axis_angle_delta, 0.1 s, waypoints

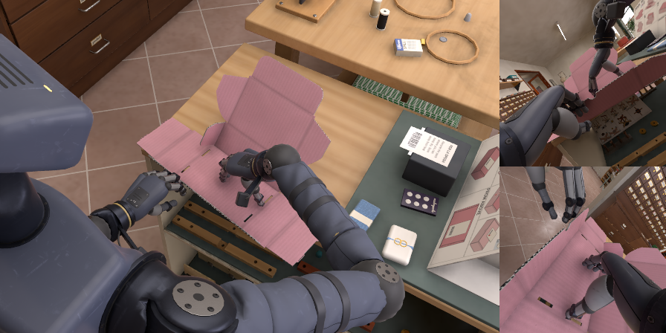R 513 -34 816, 13 -1 -99, 15 99 1, 94, tips 15 -8 124, 21 101 125, 4 102 125, -13 102 121, -28 101 104. L 399 67 844, 63 -10 -77, -76 11 -64, 15, tips 15 -32 124, 21 -62 125, 4 -61 125, -12 -62 121, -28 -64 109. Base. Camera -100 -395 1800, 54 30 -78, 52 -86 3

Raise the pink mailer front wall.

right position: -0.1 -0.2 -0.6; rotation: -0.92 0.36 -0.15 1.2; gripper: 9.4; thumb: 0.1 0.1 0.0; index: -0.1 0.0 0.0; middle: 0.2 -0.1 0.1; ring: 0.0 0.0 0.0; little: 0.0 0.0 0.0
left position: 0.1 0.0 -0.1; rotation: 0.31 0.92 -0.22 0.2; gripper: 1.6; thumb: 0.0 0.0 0.0; index: 0.0 0.0 0.0; middle: 0.0 -0.2 0.1
base: -0.1 0.0 0.0
